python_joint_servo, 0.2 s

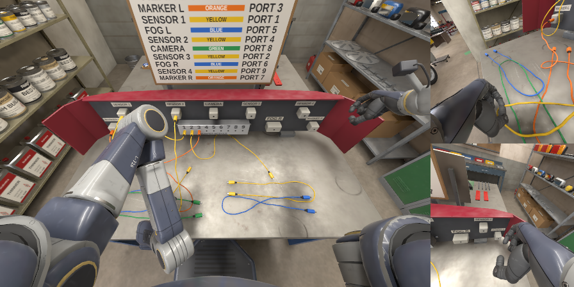R joints 93 94 -76 98 -90 62 -136, 478 -439 1100, 19 33 -92, 87 -49 0, 16, tips 17 25 106, 17 68 107, 7 44 74, -10 40 66, -21 39 59. L joints -7 78 -147 128 -115 92 69, 218 203 827, 37 0 -93, 1 -100 0, 0, tips 18 -40 106, 19 -49 108, 7 -45 63, -10 -44 56, -22 -42 51. Torso joints 580. Base. Head 0 52. Camera 107 -4 1435, 61 0 -79, 0 -100 0
right.servo_j([1.629, 1.647, -1.319, 1.702, -1.571, 1.078, -2.381])
right.gripper.move(0.016)
right.move_thumb(0.017, 0.025, 0.106)
right.move_index(0.017, 0.068, 0.107)
right.move_middle(0.007, 0.044, 0.074)
right.move_ring(-0.010, 0.040, 0.066)
right.move_little(-0.021, 0.039, 0.059)
left.servo_j([-0.130, 1.366, -2.564, 2.240, -2.007, 1.612, 1.196])
left.gripper.move(0.000)
left.move_thumb(0.018, -0.040, 0.106)
left.move_index(0.019, -0.049, 0.108)
left.move_middle(0.007, -0.045, 0.063)
left.move_ring(-0.010, -0.044, 0.056)
left.move_little(-0.022, -0.042, 0.051)
torso.move(0.580)
base.move(0.000, 0.000, 0.000)
head.move(-0.002, 0.908)

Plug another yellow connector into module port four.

right.servo_j([1.630, 1.647, -1.318, 1.701, -1.570, 1.079, -2.384])
right.move_middle(0.007, 0.044, 0.073)
left.servo_j([0.059, 1.236, -2.557, 2.238, -2.160, 1.779, 1.107])
left.move_thumb(0.021, -0.059, 0.092)
left.move_index(0.025, -0.031, 0.092)
left.move_middle(0.007, -0.045, 0.062)
left.move_little(-0.022, -0.042, 0.050)
head.move(-0.005, 0.907)
